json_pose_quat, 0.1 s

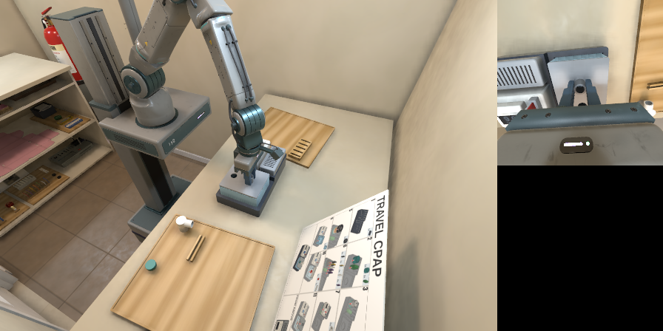R 519 -109 100, 0 0 -100, 1 -100 0, 21. Base. Camera 749 -572 679, -32 63 -71, 90 43 -2
{"arm": {"position": [0.519, -0.109, 0.100], "rotation": [0.000, 1.000, 0.003, 0.001], "gripper": 0.021}, "base": [0.000, 0.000, 0.000]}

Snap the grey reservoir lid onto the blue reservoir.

{"arm": {"position": [0.518, -0.110, 0.089], "gripper": 0.011}}
